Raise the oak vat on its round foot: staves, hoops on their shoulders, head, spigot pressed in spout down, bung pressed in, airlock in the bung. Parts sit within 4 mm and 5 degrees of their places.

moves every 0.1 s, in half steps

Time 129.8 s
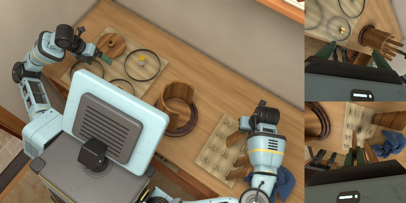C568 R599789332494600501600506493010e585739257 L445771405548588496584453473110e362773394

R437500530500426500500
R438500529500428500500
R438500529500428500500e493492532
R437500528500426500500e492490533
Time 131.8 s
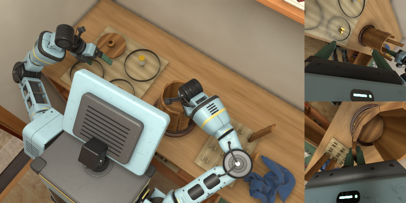C568 R539791354502600496467505594010e574737289 L445771405548588496584453473110e362774394

R495508499500506500500
R492518498500510500500
R494526497500510500500
R496528498
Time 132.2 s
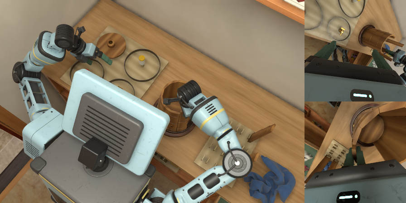C568 R537794354502600496472505596010e574738289 L445771405548588496584453473110e362774394

R499524498500504500500
R500518500
R498512501
R498506501
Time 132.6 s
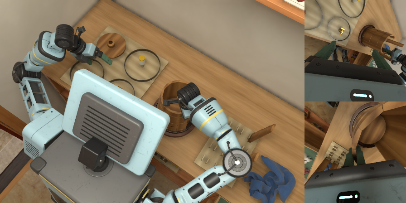C568 R537798354502600496474505596010e574740289 L445771405548588496584453473110e362774394

R500502500
hold
hold
R500502500500500500526
hold
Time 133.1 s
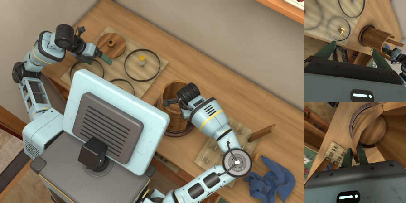C568 R537799354502600496473505596027e575740289 L445771405548588496584453473110e362774394

hold
hold
R500486500e496486498
R499462503
